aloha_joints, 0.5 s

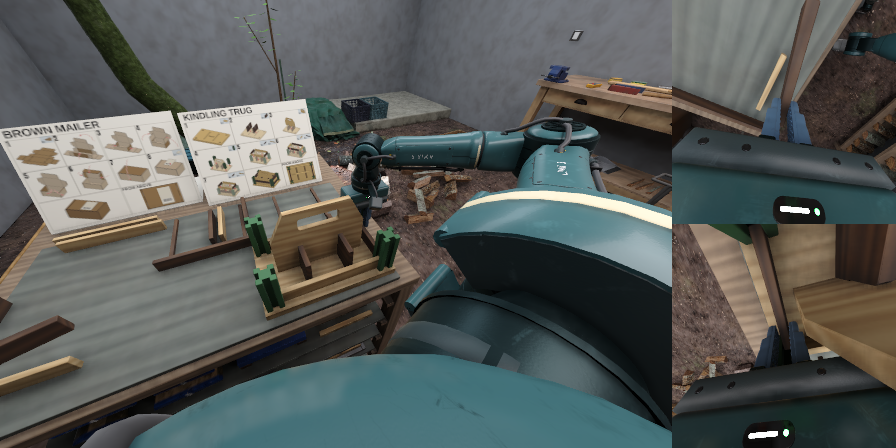R joints 90 83 -100 110 -94 80 -133, 379 -415 69, 0 0 -100, 34 94 0, 16. L joints 87 49 -80 93 -91 98 -51, 496 258 157, 0 0 -100, -100 9 0, 11. Torso joints 417. Base. Head -43 43. Camera 90 -56 490, 54 -49 -68, -68 -74 0
[1.523, 0.858, -1.399, 1.627, -1.594, 1.703, -0.893, 0.10, 1.570, 1.449, -1.751, 1.924, -1.634, 1.398, -2.313, 0.14, 0.417, 0.000, 0.000, 0.000, -0.742, 0.750]

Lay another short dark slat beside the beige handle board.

[1.602, 0.643, -1.406, 1.713, -1.522, 1.735, -0.191, 0.00, 1.675, 1.446, -1.629, 1.926, -1.468, 1.569, -2.344, 0.14, 0.421, 0.000, 0.000, 0.000, -0.742, 0.750]
